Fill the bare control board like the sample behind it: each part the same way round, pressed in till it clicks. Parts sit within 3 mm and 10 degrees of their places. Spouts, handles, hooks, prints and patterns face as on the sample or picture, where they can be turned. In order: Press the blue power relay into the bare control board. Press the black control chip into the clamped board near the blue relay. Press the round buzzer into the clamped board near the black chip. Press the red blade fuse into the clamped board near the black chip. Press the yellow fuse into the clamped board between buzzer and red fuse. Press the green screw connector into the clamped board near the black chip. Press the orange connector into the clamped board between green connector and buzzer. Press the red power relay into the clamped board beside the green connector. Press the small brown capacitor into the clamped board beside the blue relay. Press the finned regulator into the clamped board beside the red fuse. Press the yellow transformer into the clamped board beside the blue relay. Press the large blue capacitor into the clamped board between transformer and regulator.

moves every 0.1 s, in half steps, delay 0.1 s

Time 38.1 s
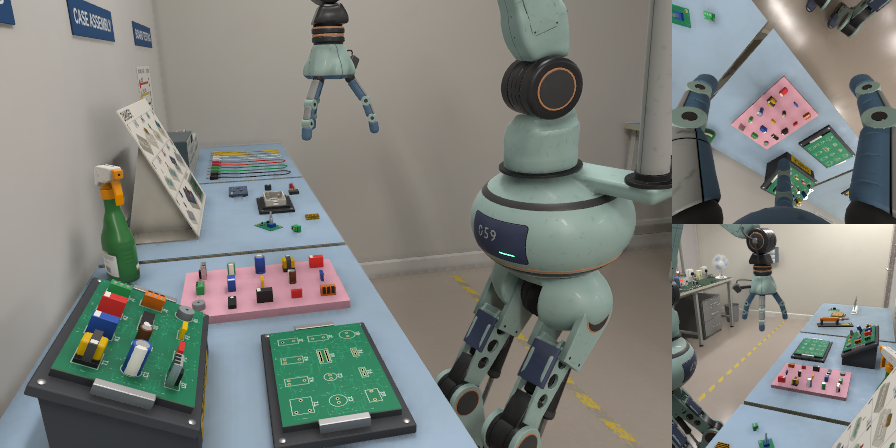C517 R497529499500600501549500413142t500418647i571541647m429541647e573425511

hold
B501501499
B502505497
B505511494
B508516491
B510520488
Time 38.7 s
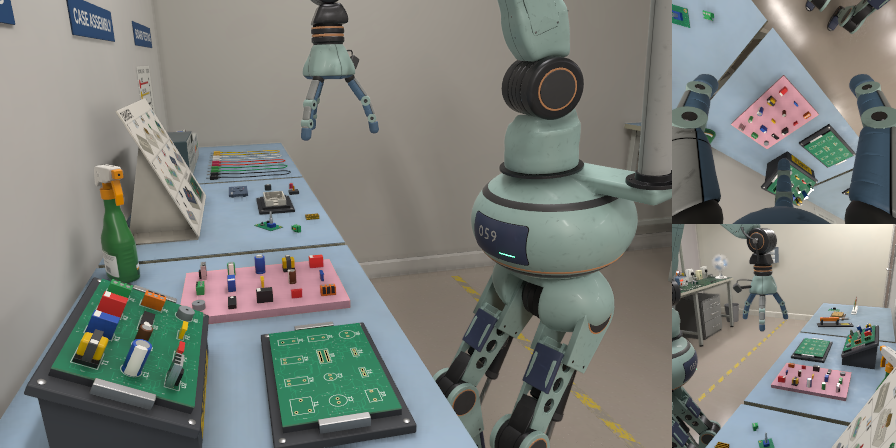C517 R497529498500600500548500412142t500418647i571541647m429541647e573425509

B512524485
B514528483
B516531481
B517534480
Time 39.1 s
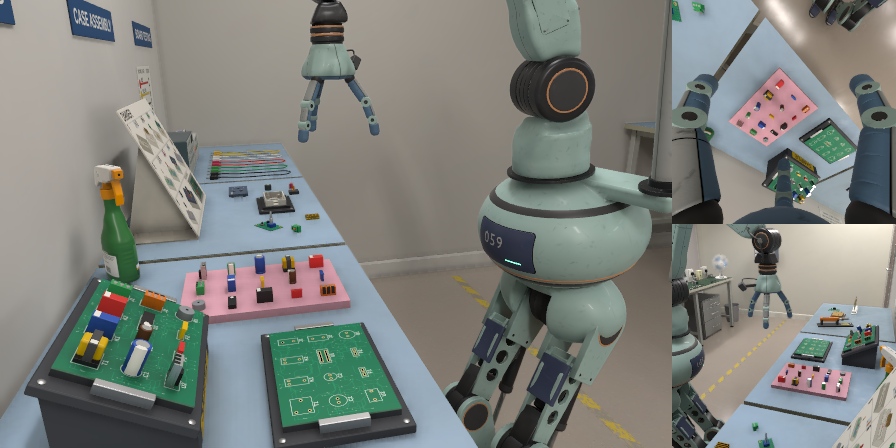C517 R497529491500600500545500410142t500418647i571541647m429541647e573425498

B518535479
B518536478
B518536478
B518535478
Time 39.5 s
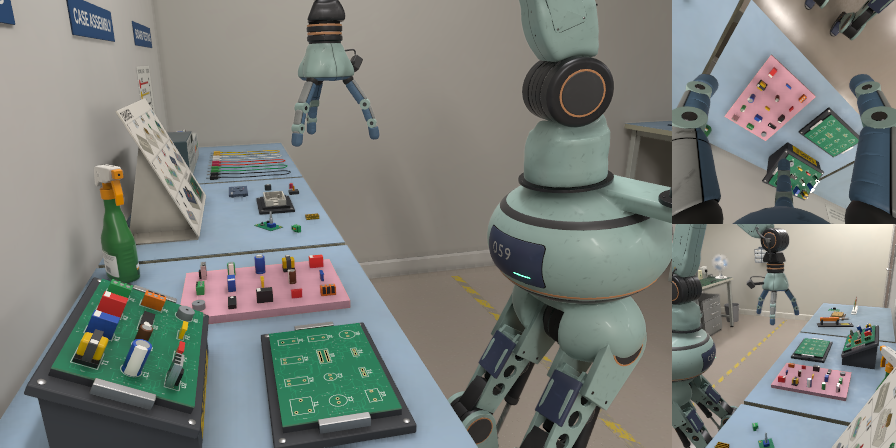C517 R496529480500600500539500408142t500418647i571541647m429541647e572425483

B518535478
B517533480
B515529482
B513526484
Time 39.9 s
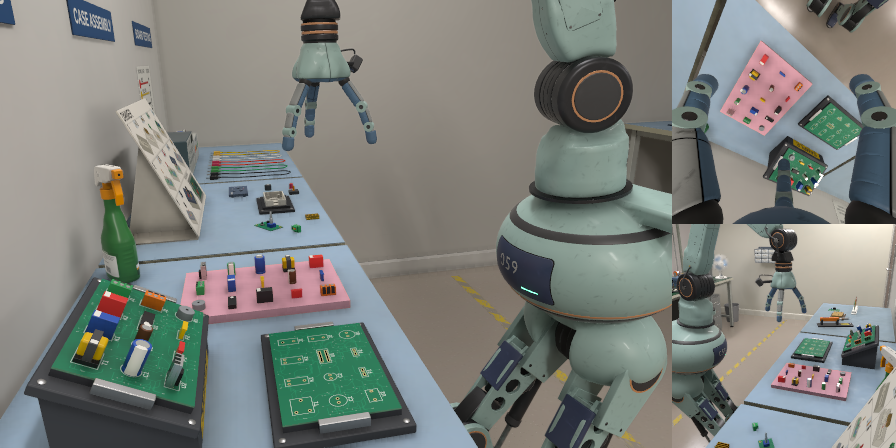C517 R494529469500600501533500405142t500418647i571541647m429541647e571425468

B511523486
B509518489
B506513492
B504508495
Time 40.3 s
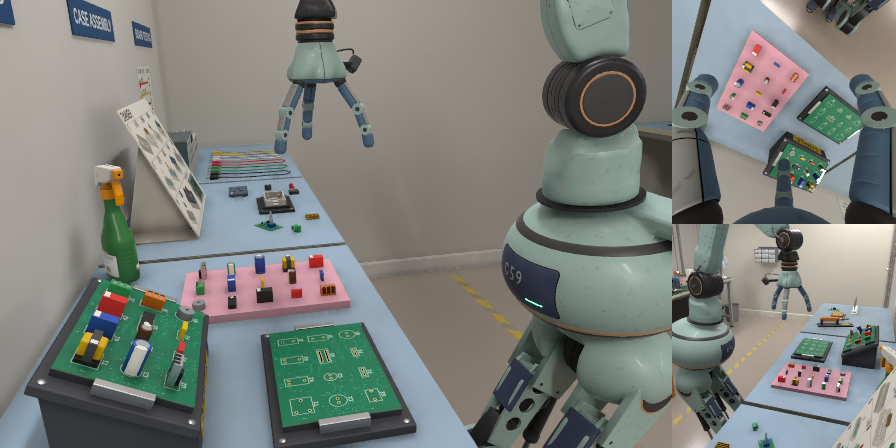C517 R493529462500600501529501404142t500418647i571541647m429541647e569425457

hold
hold
hold
R493508500500510500500t500512500i490494500m510494500
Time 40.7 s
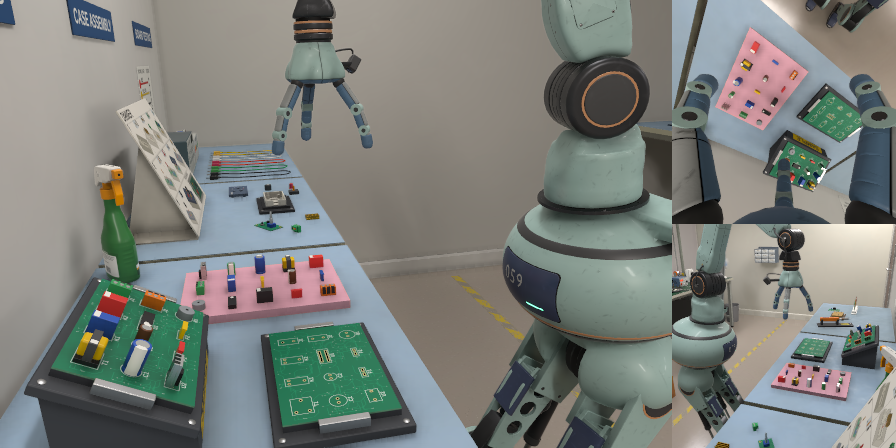C517 R492529461500600501528500404142t500418647i571541647m429541647e569425455

R484518500500522500500
R470532499500536500500t500511499i491495499m509495499
R461544500500548500500t500507499i491495499m509495499
R447558499500558500500t500506500i490495500m510495500
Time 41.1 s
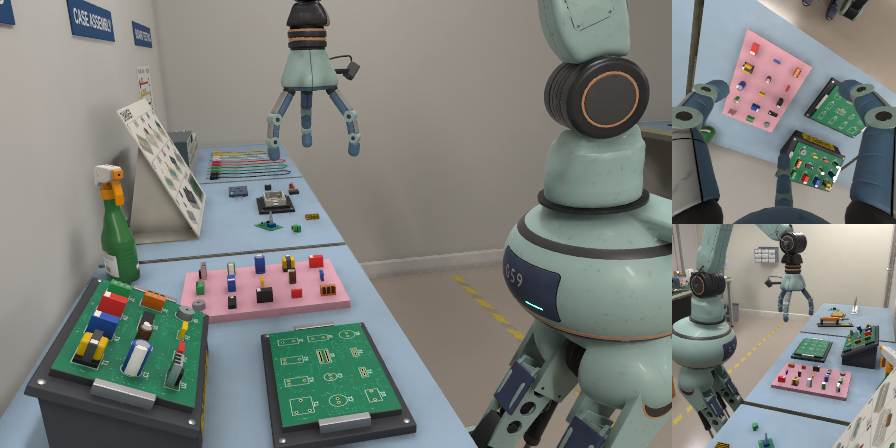C517 R489533461501600501512500401124t500430647i561535647m439535647e564427456

R437572498500566500500t500505500i490494500m510494500
R429580498499570502500t500506500i489494500m511494500
R427584499499572502500t500507500i490494500m510494500
R428584500501572503500t500508500i490494500m510494500
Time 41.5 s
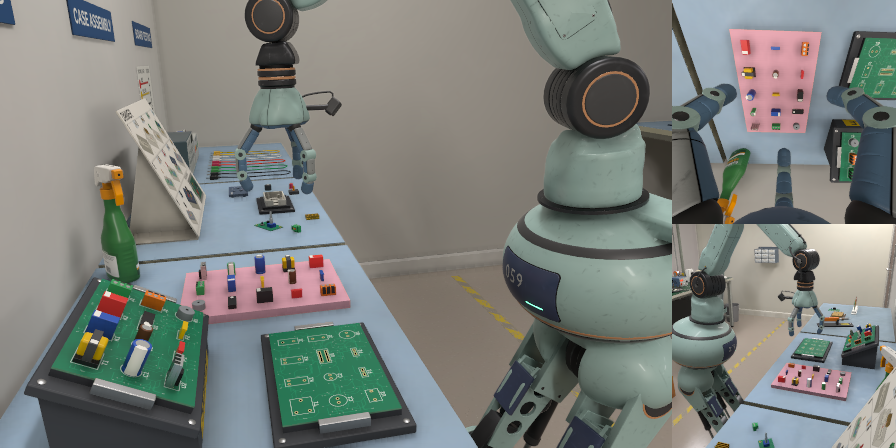C517 R476548461501600500465501407101t500438647i549528647m451528647e547436456

R428586500501572503500t500508500i490494500m510494500
R431586499499572502500t500509500i490494500m510494500
R436582500499570502500t500509500i490494500m510494500
R447570499501562503500t500510500i490494500m510494500
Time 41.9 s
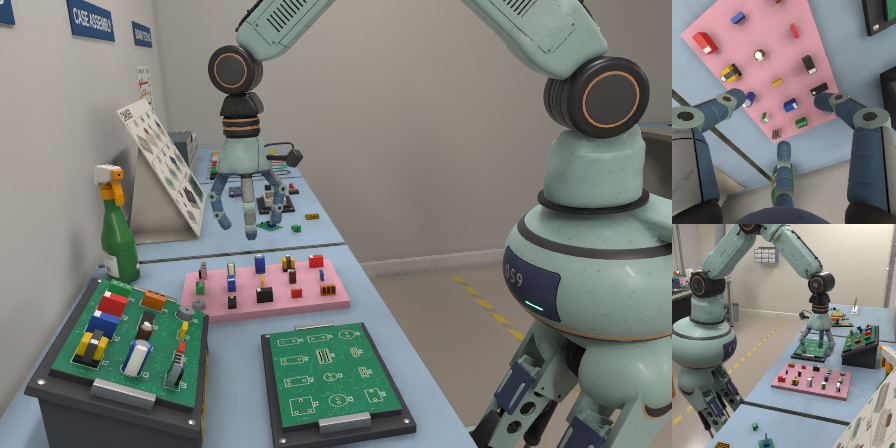C517 R460567461501600500421501438076t500448647i537521647m463521647e530452457

R461558500501552503500t500512500i489494500m511494500
R477544500499540502500t500512500i490494500m510494500
R488530500499528502500t500512500i495497500m505497500
R495514501499516502500t500512500i496498500m504498500
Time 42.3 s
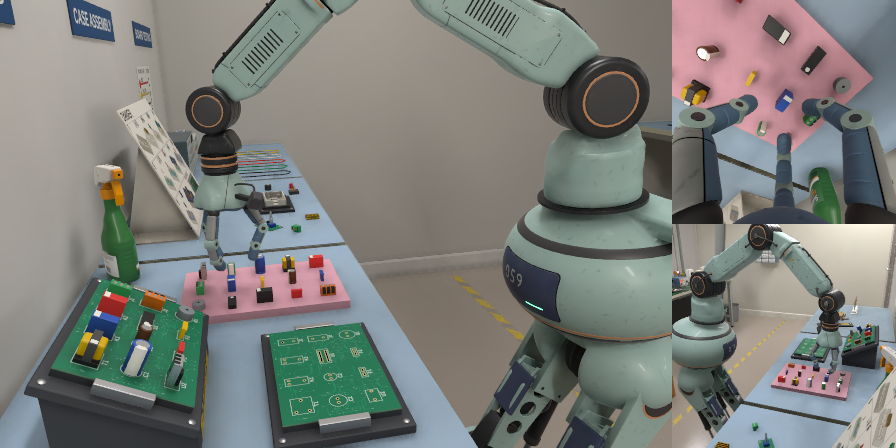C517 R452580461501600500403501474049t500461647i525515647m475515647e520464457

Rt500503500
Rt500508497i486492494m514492494
Rt500505500i499499500m501499500
Rt500509498i491495496m509495496
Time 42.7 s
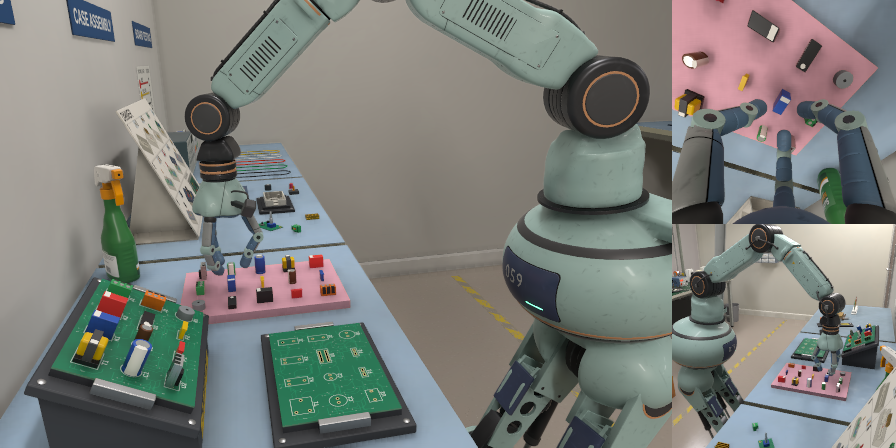C517 R451582462500600500402500481033t500471646i519511646m481511646e519465458

R499510497t500501501i506503502m494503502
R500520496i505503502m495503502
R500526496503498499500
R499526497t500499501
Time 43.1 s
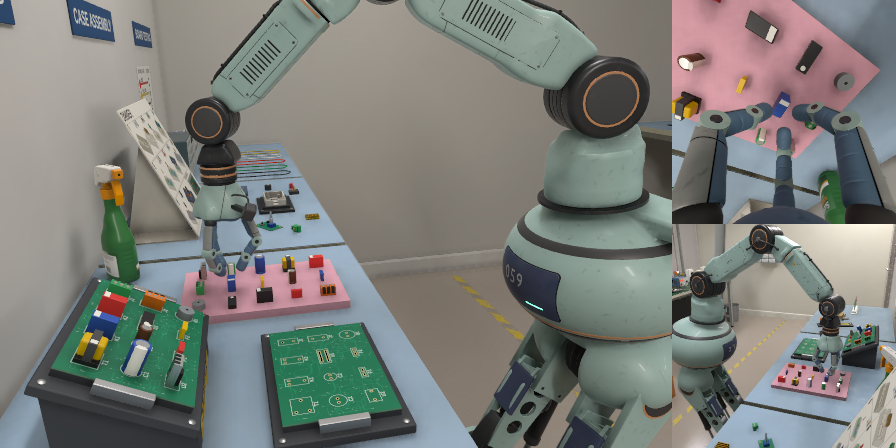C517 R451584461500600500402500481028t500476646i518510645m482510645e519467457

R498522499500500500500
R500516500
hold
R500502500
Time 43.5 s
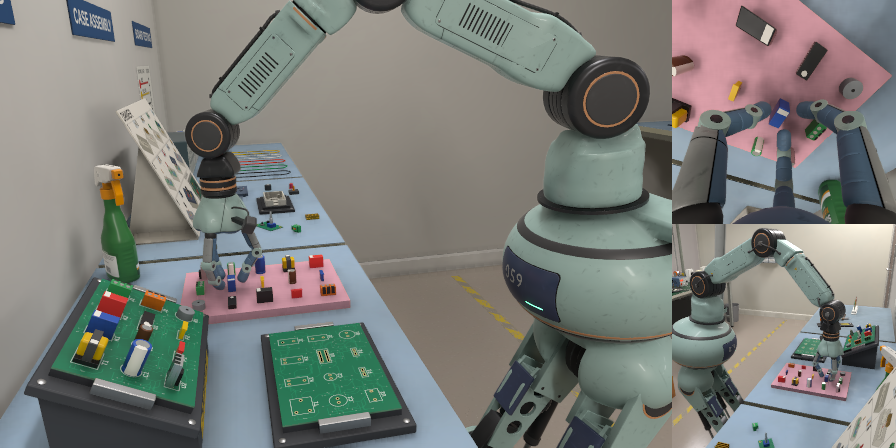C517 R451589461500600501402500480033t500475647i521512647m479512647e517470457

hold
hold
Rt500505500i495497500m505497500
hold
Rt500505500
